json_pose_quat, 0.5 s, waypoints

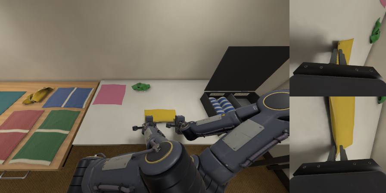R 384 -226 28, 64 1 -77, 77 1 64, 12. L 383 -29 28, 64 0 -77, 77 1 64, 5. Base. Head 0 49. Camera 50 -2 687, 66 0 -75, 0 -100 0
{"right": {"position": [0.384, -0.226, 0.028], "rotation": [0.240, 0.662, 0.667, 0.243], "gripper": 0.012}, "left": {"position": [0.383, -0.029, 0.028], "rotation": [0.242, 0.662, 0.667, 0.241], "gripper": 0.005}, "base": [0.000, 0.000, 0.000], "head": [0.001, 0.851]}

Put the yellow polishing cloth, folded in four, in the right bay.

{"right": {"position": [0.380, -0.226, 0.028], "rotation": [0.222, 0.669, 0.673, 0.226], "gripper": 0.024}, "left": {"position": [0.379, -0.029, 0.028], "rotation": [0.224, 0.668, 0.673, 0.224], "gripper": 0.024}, "head": [-0.002, 0.850]}
